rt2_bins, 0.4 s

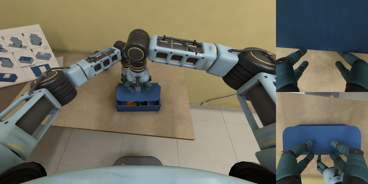R 434 0 183, 7 0 -100, 0 100 0, 40, tips 19 -28 131, 19 28 131, -19 28 131, -19 -28 131. L 573 29 61, 0 -17 -98, 1 98 -17, 70, tips 19 43 131, 19 -43 131, -19 -43 131, -19 43 131. Base. Head 0 56. Camera 127 0 602, 56 0 -83, 0 -100 0

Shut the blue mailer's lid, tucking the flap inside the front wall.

0 119 128 109 129 53 127 164 128 128 128 128 128 128 128 128 128 128 128 128 128 128 128 128 128 128 95 128 128 128 128 128 128 128 128 128 128 128 128 128 128 128 128 128
